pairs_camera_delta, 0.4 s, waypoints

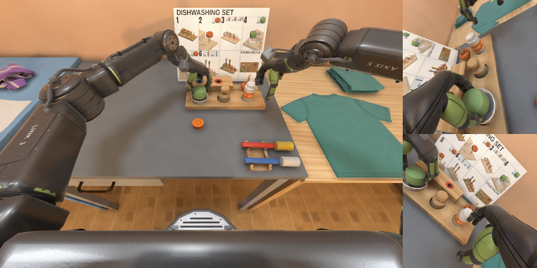R 224 -162 529, 0 58 82, -14 -81 57, 66, tips 15 6 125, 23 87 125, 6 87 125, -10 40 66, -21 39 60. L -6 -192 629, 1 58 82, -91 34 -23, 48, tips 15 -12 125, 24 -76 126, 6 -74 126, -10 -43 56, -22 -42 51. Base. Head 0 54. Camera 1311, 0 -58 -82

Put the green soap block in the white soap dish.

R: position x=+0 y=+0 z=+0 grip=+1 thumb thumb_x=+0 thumb_y=+0 thumb_z=+0 index index_x=+0 index_y=+0 index_z=+0 middle middle_x=+0 middle_y=+0 middle_z=+0 ring ring_x=+0 ring_y=+0 ring_z=-1 little little_x=+0 little_y=+0 little_z=+0 | L: position x=+0 y=+7 z=+7 grip=-15 thumb thumb_x=+1 thumb_y=-22 thumb_z=-3 index index_x=-2 index_y=+11 index_z=-1 middle middle_x=+0 middle_y=+10 middle_z=-3 ring ring_x=+0 ring_y=+1 ring_z=+0 little little_x=+1 little_y=+1 little_z=+1 | base forward=+0 left=+0 turn_left=+0.0 | head pan=+0.1 tilt=+0.0
